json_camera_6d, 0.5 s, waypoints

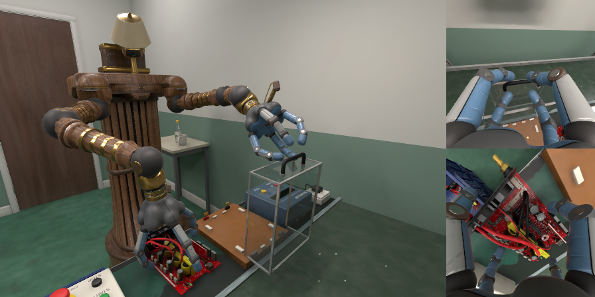R -156 301 671, 15 94 30, 72 10 -68, 195, tips 0 -118 175, 85 0 179, 0 122 173, -70 0 179. L 180 -4 597, 42 62 -66, -40 -52 -75, 53, tips 0 31 179, 31 0 178, -1 -42 179, -37 2 178. Camera 500, -2 -97 -26
{"right": {"position": [-0.156, 0.301, 0.671], "rotation": [0.674, -0.321, 0.666, 0.724, 0.104, -0.682], "gripper": 0.195, "thumb": [0.000, -0.118, 0.175], "index": [0.085, 0.000, 0.179], "middle": [0.000, 0.122, 0.173], "ring": [-0.070, 0.000, 0.179]}, "left": {"position": [0.180, -0.004, 0.597], "rotation": [0.813, -0.581, -0.032, -0.402, -0.521, -0.753], "gripper": 0.053, "thumb": [0.000, 0.031, 0.179], "index": [0.031, 0.000, 0.178], "middle": [-0.001, -0.042, 0.179], "ring": [-0.037, 0.002, 0.178]}}

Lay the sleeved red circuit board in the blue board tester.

{"right": {"position": [-0.156, 0.306, 0.672], "rotation": [0.675, -0.321, 0.664, 0.722, 0.103, -0.684], "gripper": 0.195, "thumb": [0.000, -0.118, 0.175], "index": [0.084, 0.000, 0.179], "middle": [0.000, 0.122, 0.172], "ring": [-0.070, 0.000, 0.179]}, "left": {"position": [0.234, -0.037, 0.679], "rotation": [0.819, -0.573, -0.036, -0.400, -0.524, -0.752], "gripper": 0.043, "thumb": [0.000, 0.031, 0.179], "index": [0.031, 0.000, 0.178], "middle": [0.000, -0.032, 0.179], "ring": [-0.031, 0.000, 0.178]}}
